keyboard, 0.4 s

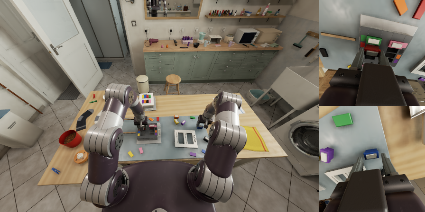R 354 794 456, -1 100 1, 99 1 -16, 56. L -135 754 418, -1 100 0, 100 1 3, 44. Base. Camera 858, 0 76 65, 100 0 0

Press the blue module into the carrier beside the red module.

R> f14 s1 e1 L> f13 w1 x11
